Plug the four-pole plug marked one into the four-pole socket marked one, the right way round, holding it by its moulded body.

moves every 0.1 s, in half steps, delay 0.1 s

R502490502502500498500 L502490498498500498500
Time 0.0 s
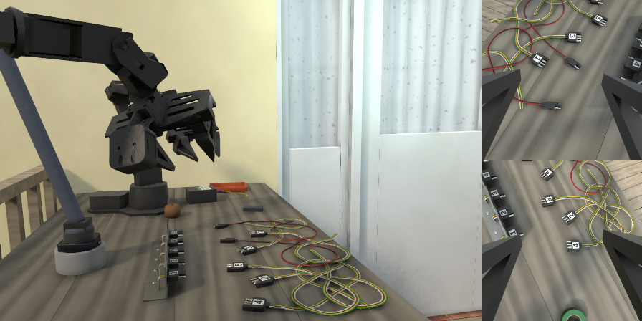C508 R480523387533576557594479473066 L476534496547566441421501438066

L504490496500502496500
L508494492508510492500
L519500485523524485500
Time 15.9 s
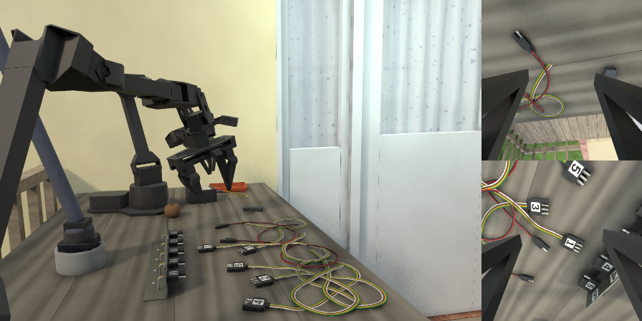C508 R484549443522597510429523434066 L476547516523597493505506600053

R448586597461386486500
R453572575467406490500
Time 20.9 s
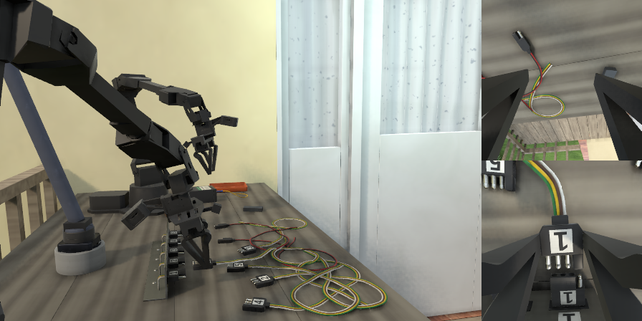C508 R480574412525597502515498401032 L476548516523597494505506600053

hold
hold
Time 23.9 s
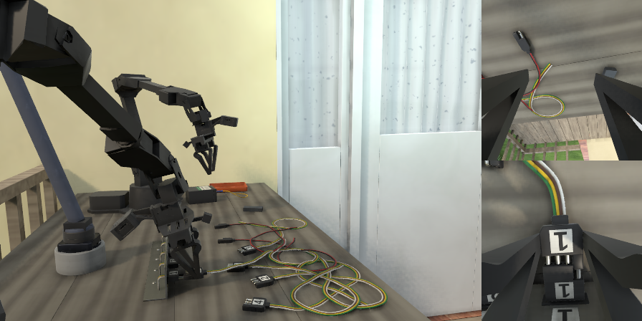C508 R476577411525597503515499401032 L476548516523597494505506600053

R427502512500500508500
R423500519500482506500
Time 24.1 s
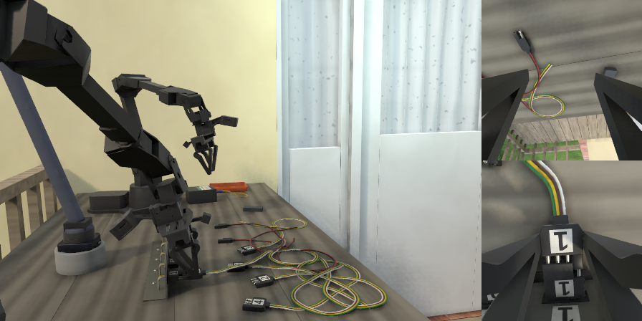C508 R475577411525597503513500401032 L476548516523597494505506600053

R418498527502464506500
R423500521500476506500
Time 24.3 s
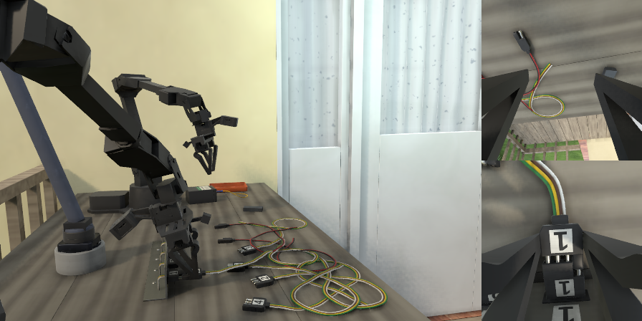C508 R475577411525597503512500401032 L476548516523597494505506600053

R425500514500498506500
R423500519502490508500
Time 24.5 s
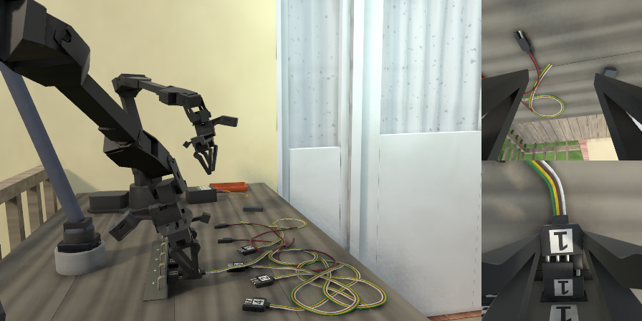C508 R475577411525597504517499401032 L476548516523597494505506600053

R418498527502470506500
R423498521500480506500
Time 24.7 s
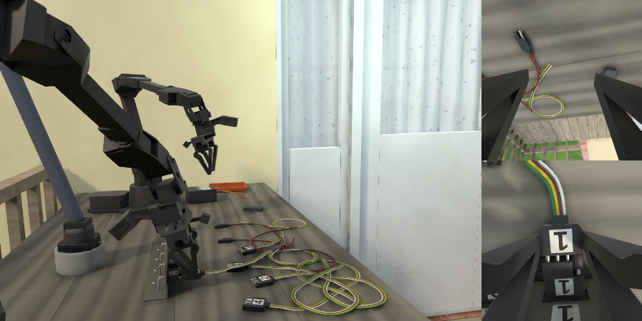C508 R475577411525597503513500401032 L476548516523597494505506600053

R427500514500500508500
R423498519500490508500
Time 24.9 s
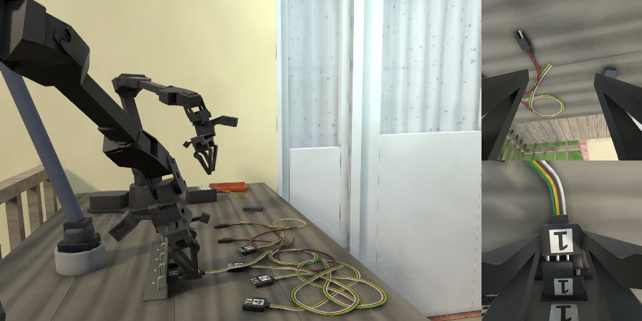C508 R475577411525597504517499401032 L476548516523597494505506600053

R418496527502470506500
R423498521500480506500
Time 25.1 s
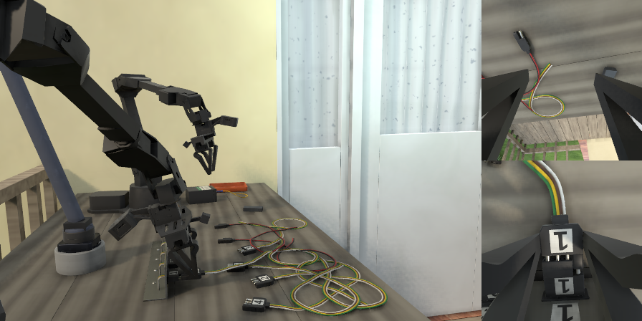C508 R475577411525597503513500401032 L476548516523597494505506600053

R427500514498498506500
R423498519500490506500
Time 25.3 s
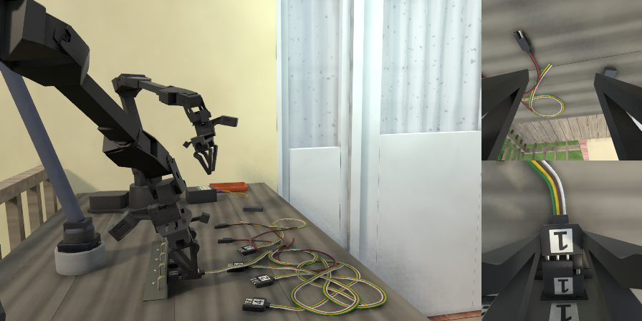C508 R475577411525597504517499401032 L476548516523597494505506600053

R418498527502470506500
R423498521500478506500
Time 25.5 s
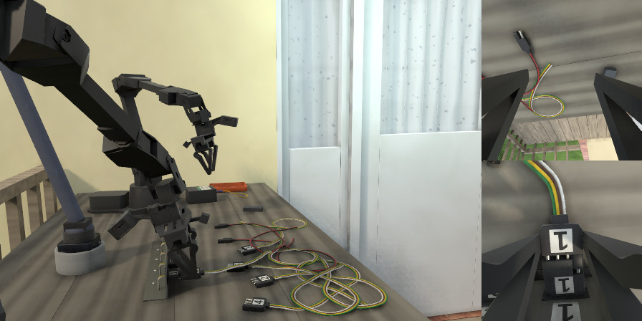C508 R475577411525597503512500401032 L476548516523597494505506600053

R427500514500496506500
R423498519500488506500
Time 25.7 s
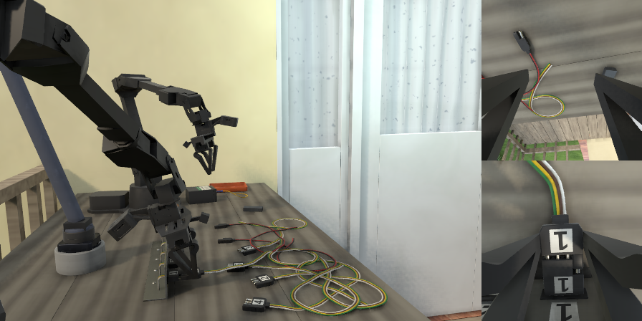C508 R475577411525597503516499401032 L476548516523597494505506600053

R418496527502470506500
R423498521500478506500
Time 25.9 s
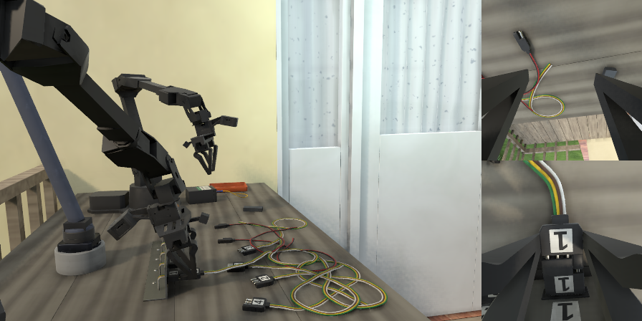C508 R475577411525597503512500401032 L476548516523597494505506600053

R427500514500496508500
R423498519502488508500
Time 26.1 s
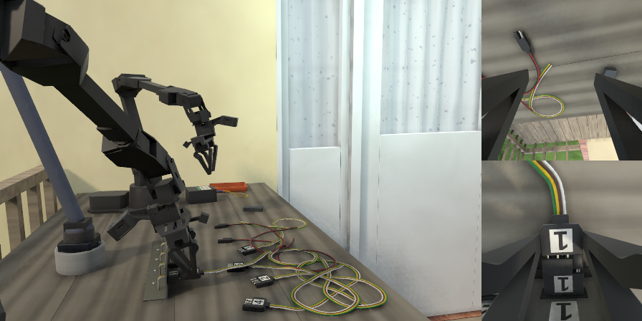C508 R475577411525597503516499401032 L476548516523597494505506600053

R420496525502470506500
R425500520500480506500
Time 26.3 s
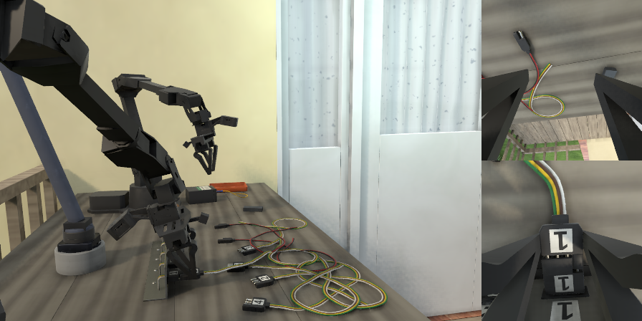C508 R475577411525597503513500401032 L476548516523597494505506600053

R427502512500498506500
R425500520500490506500
